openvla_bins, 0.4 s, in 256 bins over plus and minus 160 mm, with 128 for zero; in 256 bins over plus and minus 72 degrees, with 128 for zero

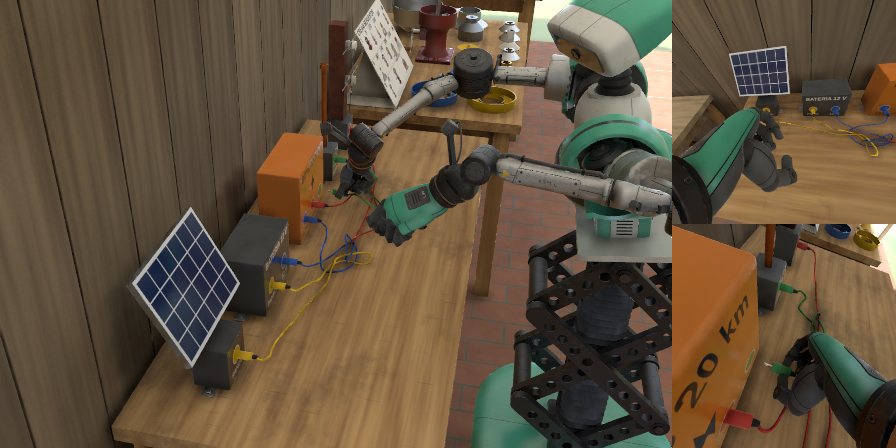R 12 -64 1889, -39 83 40, 32 -28 90, 3, tips 18 34 106, 19 58 108, 6 45 62, -10 43 56, -22 42 50. L 108 12 1352, -8 54 83, 98 -11 17, 15, tips 17 -26 107, 17 -68 107, 6 -43 74, -10 -40 66, -21 -39 60. Base. Camera 1807, 0 -85 -53

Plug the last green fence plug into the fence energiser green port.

114 125 130 128 127 127 0 128 128 128 128 128 128 128 128 128 128 128 128 128 128 128 128 128 128 128 128 128 39 128 128 128 128 128 128 128 128 128 128 128 128 128 128 128 128 128 128
